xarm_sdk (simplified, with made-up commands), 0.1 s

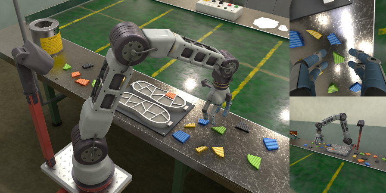R 735 -313 64, 0 -3 -100, 98 -20 0, 56, tips 18 -36 147, 18 36 147, -18 36 147, -18 -36 147. Camera -170 -614 879, 63 46 -62, 60 -80 2
arm.set_servo_cartesian([735.1, -313.5, 63.7, 179.9, 1.8, 78.4])
arm.set_gripper_position(380)
arm.move_thumb(18.2, -36.2, 146.5)
arm.move_index(18.4, 36.3, 146.8)
arm.move_middle(-18.4, 36.1, 146.7)
arm.move_ring(-18.4, -35.8, 146.8)

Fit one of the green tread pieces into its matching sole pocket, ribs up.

arm.set_servo_cartesian([729.6, -355.6, 49.2, 179.8, 0.6, 75.2])
arm.set_gripper_position(383)
arm.move_thumb(18.3, -36.3, 146.5)
arm.move_index(18.4, 36.6, 146.8)
arm.move_middle(-18.4, 36.0, 146.7)
arm.move_ring(-18.4, -36.1, 146.8)
